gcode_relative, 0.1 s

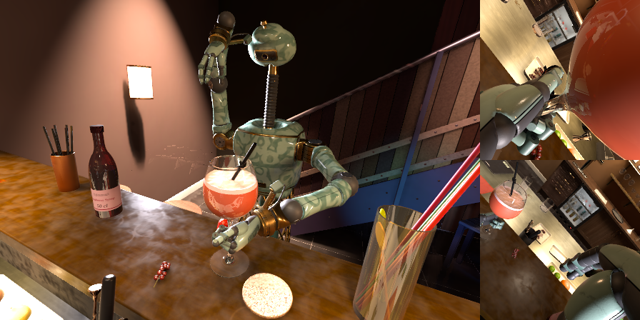R 311 -107 397, 0 0 -100, 100 0 0, 81, tips 13 -10 103, 18 89 104, 3 90 105. L 597 35 113, 28 -94 17, -87 -18 46, 0, tips 54 -81 66, 19 -37 51, 4 -38 45. Camera 934 243 388, -88 -36 -31, -39 92 5

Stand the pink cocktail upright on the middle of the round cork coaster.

T1 G91 G1 X0.0 Y0.7 Z0.0
T2 G91 G1 X0.6 Y15.0 Z-0.1
